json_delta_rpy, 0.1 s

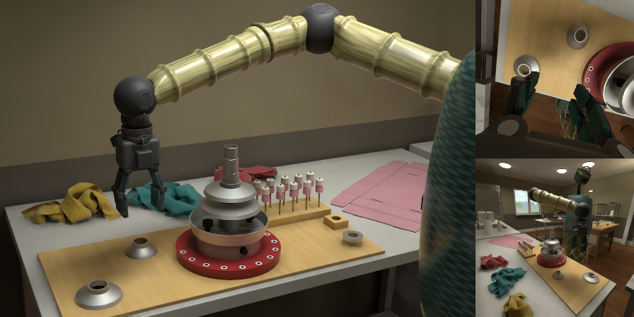R 758 136 197, -2 0 -100, -49 -87 1, 65. Base. Camera -53 1019 715, 51 -79 -33, -84 -55 3

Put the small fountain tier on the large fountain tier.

{"arm": {"position": {"x": 4.5, "y": 17.1, "z": -15.3}}}
